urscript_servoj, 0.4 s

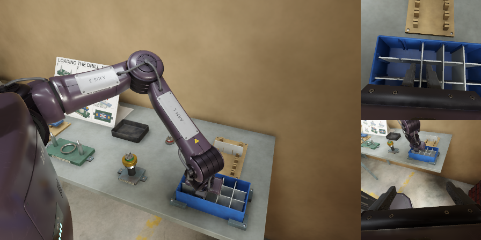R joints 37 126 -53 127 -13 55 -113, 363 -300 317, 26 78 -57, 95 -32 0, 110. L joints 96 14 -127 91 -72 -22 36, 531 172 56, 37 39 -84, 72 -69 0, 22. Torso joints 812. Base. Camera 243 -303 735, 30 76 -58, 93 -37 0
servoj([0.6487, 2.2066, -0.9202, 2.2241, -0.2263, 0.9599, -1.9696]) # right
rq_move(0) # right
servoj([1.6720, 0.2508, -2.2252, 1.5969, -1.2622, -0.3925, 0.6305]) # left
rq_move(204) # left
set_torso([0.812])
set_base([0.000, 0.000, 0.0000])

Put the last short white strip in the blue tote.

servoj([0.6493, 2.2074, -0.9210, 2.2248, -0.2259, 0.9598, -1.9699]) # right
servoj([1.6947, 0.2619, -2.2120, 1.6187, -1.2823, -0.3819, 0.6339]) # left
set_base([0.000, 0.000, -0.0001])
